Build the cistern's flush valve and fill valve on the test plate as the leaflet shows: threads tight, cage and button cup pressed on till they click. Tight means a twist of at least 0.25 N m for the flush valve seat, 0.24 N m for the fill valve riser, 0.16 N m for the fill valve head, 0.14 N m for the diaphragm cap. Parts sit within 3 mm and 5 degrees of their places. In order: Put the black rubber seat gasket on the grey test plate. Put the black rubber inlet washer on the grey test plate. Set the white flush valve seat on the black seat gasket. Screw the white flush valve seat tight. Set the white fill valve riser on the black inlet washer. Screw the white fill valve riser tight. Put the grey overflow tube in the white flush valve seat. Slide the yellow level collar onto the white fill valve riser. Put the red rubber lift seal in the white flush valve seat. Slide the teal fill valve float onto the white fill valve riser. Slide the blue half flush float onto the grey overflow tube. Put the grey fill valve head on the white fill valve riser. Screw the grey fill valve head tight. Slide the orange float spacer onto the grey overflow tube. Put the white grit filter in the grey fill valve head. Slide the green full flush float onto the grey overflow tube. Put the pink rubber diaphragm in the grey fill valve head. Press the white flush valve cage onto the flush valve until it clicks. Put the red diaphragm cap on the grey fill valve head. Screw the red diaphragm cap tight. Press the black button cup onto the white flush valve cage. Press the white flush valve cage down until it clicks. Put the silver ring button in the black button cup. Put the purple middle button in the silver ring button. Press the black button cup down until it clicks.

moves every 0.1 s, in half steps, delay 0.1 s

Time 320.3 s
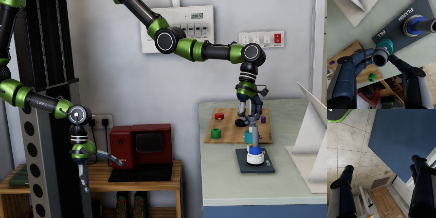C515 R435656615555583496578450538126t500425646i512574647m488574647e341565637 L574618642520597510414523454030t500525645i512477646m488477646e503545687

L497498508500652500500t500486496i500510497m500510497
L499498510500654500500
L500498508501654501500t500485495m500510497
L503498508501654501500
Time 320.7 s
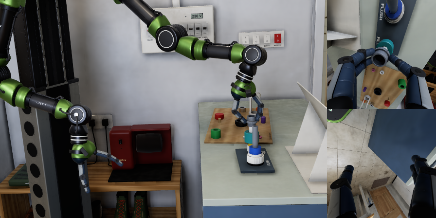C515 R435656615555583496578450538126t500425646i512574647m488574647e341565637 L573618643523597494405523522030t500525645i512478646m488477646e504543685

L504498507503654500500t500486495
L506498506501656499500
L507498504501656499500
L507498504501656499500
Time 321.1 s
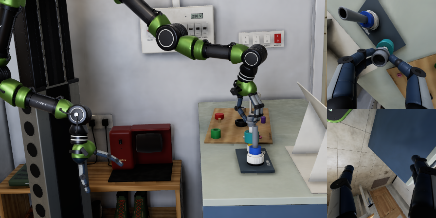C515 R435656615555583496578450538126t500425646i512574647m488574647e341565637 L574618643511597479452523585030t500525644i512478646m488477646e504543684

L507498501501656499500
L507498499501656496500
L508498497501656496500
L507498496499656496500
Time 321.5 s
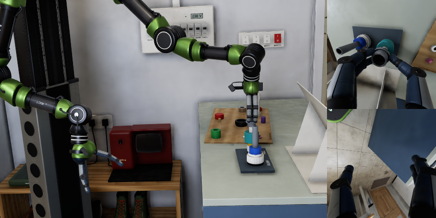C515 R435656615555583496578450538126t500425646i512574647m488574647e341565637 L575618644491597478531524592030t500525644i512478646m488477646e501546685

L506498494499656496500
L504498493499656496500
L503498492499652496500
L500498492499640496500
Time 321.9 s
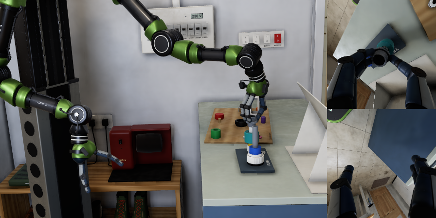C515 R436656615555583496578450538126t500425646i512574647m488574647e341565637 L575618643478597491589524538030t500525644i512478646m488477646e498549687

L500498492497622497500
L499498493497584497500
L499498496497548497500
hold
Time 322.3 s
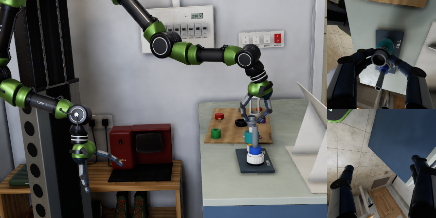C515 R435656615555583496578450538126t500425646i512574647m488574647e341565637 L575618642477597505595523480030t500525644i512478646m488477646e498550688

hold
hold
hold
Lt500489497i500508498m500507498
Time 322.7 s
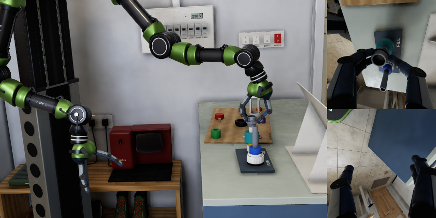C515 R435656615555583496578450538126t500425646i512574647m488574647e341565637 L575618642478597506594523475030t500524644i512477646m488477646e497550688

L499498499500496500500t500496499i500503499m500503499
L499498499500486500500t500501500i500499500m500499500
L497498500500472500500t500502500i500498500m500498500
L497498503500442500500t500503500i500497500m500497500
L499498504500412500500t500503500i500497500
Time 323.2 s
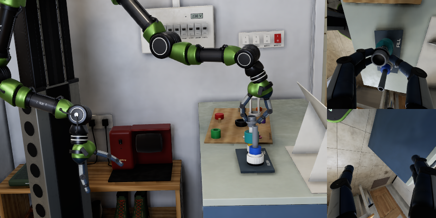C515 R435656615555583496578450538126t500425646i512574647m488574647e341565637 L575618642477597503596523487035t500527644i512475646m488475646e497550688

L499498507500384500500m500498500
L497498508500366500500t500502500
L496498510501356499500t500501500i500499500m500498500
L496498510501350499500i500498500
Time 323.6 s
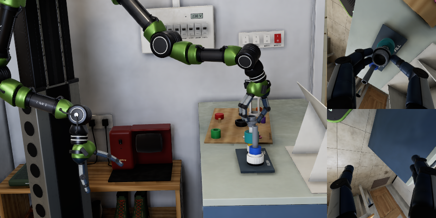C515 R435656614555583496578450538126t500425646i512574647m488574647e341565637 L575618643480597488584524549039t500530644i512473646m488473646e499549686

L496498507501348499500t500499500
L494498506503348500500i500499500
L493498504503348500500
L492496503503348500500
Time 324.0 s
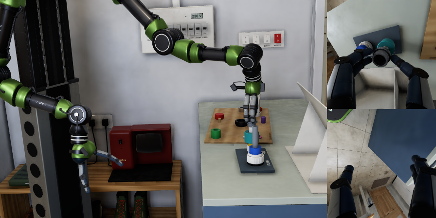C515 R435656615555583496578450538126t500425646i512574647m488574647e341565637 L575618643495597477521524595041t500529644i512472646m488471646e501545685

L490498504501348501500
L490498501501348501500
L492496500501348501500
L490498499503348503500
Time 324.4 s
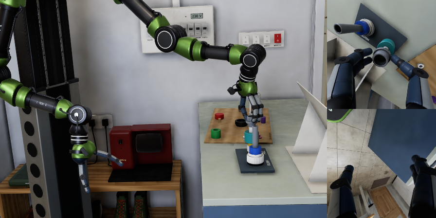C515 R435656615555583496578450538126t500425646i512574647m488574647e341565637 L574618643514597481444524580041t500530644i512472646m488471646e503543684

L493498499501348504500
L494498497500348503500
L496498496500348503500
L496496496500348503500
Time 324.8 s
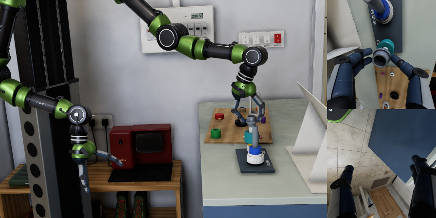C515 R435656614555583496578450538126t500425646i512574647m488574647e341565637 L574618642523597497404523513040t500529644i512472646m488471646e505542685

L496496496499348501500
L497498497499350501500
L499498496499362501500
L499498496499380501500
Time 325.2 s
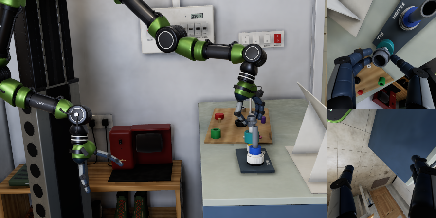C515 R435656615555583496578450538126t500425646i512574647m488574647e341565637 L574618642518597515424523440040t500529644i512472646m488471646e503545687

L497498497499418501500t500501501i500499500
L497500500499454501500m500499500
hold
L499498501t500501500
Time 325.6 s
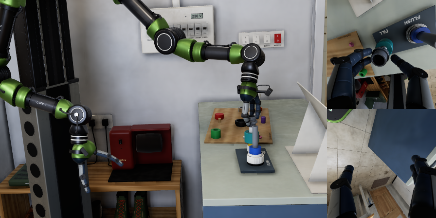C515 R435656614555583496578450538126t500425646i512574647m488574647e341565637 L574618641511597519449522417042t500530645i512471646m488471646e502546688

hold
hold
L496498501500500497500t500496500i500504500m500504500
Lm500505500
L496498501t500496500i500504500
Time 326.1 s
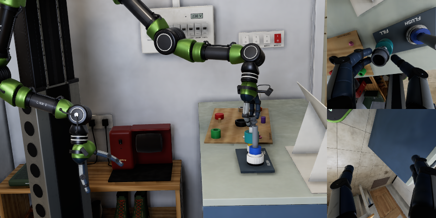C515 R435656614555583496578450538126t500425646i512574647m488574647e341565637 L574618642512597519450523416036t500527645i512474646m488474646e501547688

Lt500496500i500504500m500505500
L499498501500502500500t500496500i500504500m500505500
L499498501500504500500t500496500i500501500m500501500
L499498501500510500500t500496499i500503499m500504499
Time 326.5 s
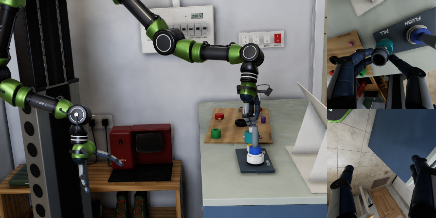C515 R435656615555583496578450538126t500425646i512574647m488574647e341565637 L574618642512597519450523417033t500525646i512475647m488476647e501547688

L496498501500522500500t500490497i500508498m500508498
L496498504500548500500t500486495i500512497m500512497
L496498504500576500500m500512496
L494498506500606500500t500486495i500512496m500513496
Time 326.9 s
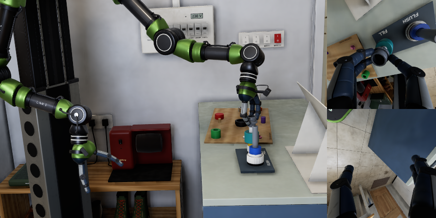C515 R435656614555583496578450538126t500425646i512574647m488574647e341565637 L574618642516597516433523429030t500524645i512476646m488477647e502546688

L496498507500630500500
L496498507500644500500t500485495i500511497m500512497
L497498508500652500500
L497498508501654501500
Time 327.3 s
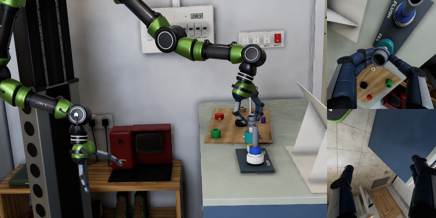C515 R435656615555583496578450538126t500425646i512574647m488574647e341565637 L573618642524597501403524491030t500524645i512477646m488477646e504544686

L500498508503654500500
L501498507503654500500
L503498506503654500500
L504498504503656500500
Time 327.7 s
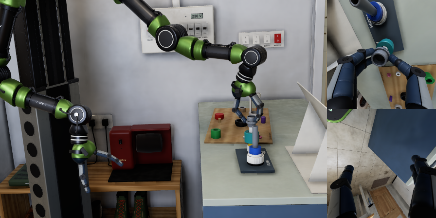C515 R435656615555583496578450538126t500425646i512574647m488574647e341565637 L574618643516597482435524573030t500524645i512477646m488478646e504543685

L504498504501656499500
L506498503501656499500
L506498500503656497500
L506498500503656497500
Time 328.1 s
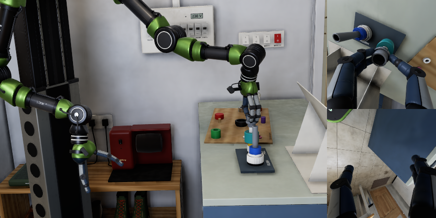C515 R435656615555583496578450538126t500425646i512574647m488574647e341565637 L574618644499597476500524597030t500525645i512477646m488478647e502545685

L506498497503656497500
L504498496501656496500
L503498494501656496500
L501498493500656497500
